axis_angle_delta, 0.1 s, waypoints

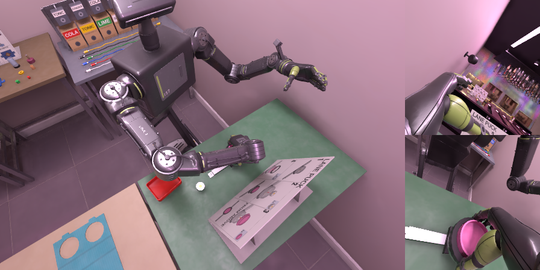R 435 -9 67, 0 -1 -100, -82 58 -1, 96, tips 15 -9 124, 22 102 125, 5 104 125, -12 100 122, -28 97 106. L 545 223 351, 40 -92 0, -85 -37 -38, 96, tips 15 12 123, 21 -106 124, 4 -106 125, -13 -107 122, -28 -104 102. Base. Camera 627 -401 870, -38 39 -83, 78 63 -6

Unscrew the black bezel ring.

right position: 0.6 0.1 -0.1; rotation: -0.01 0.01 1.00 46.7; gripper: 8.2; thumb: -0.3 4.3 0.1; index: -0.4 -2.1 0.4; middle: 0.0 -1.5 0.1; ring: 0.1 -0.5 0.1; little: 0.0 0.1 0.0
left position: 0.0 0.0 0.0
base: 0.0 0.0 0.0
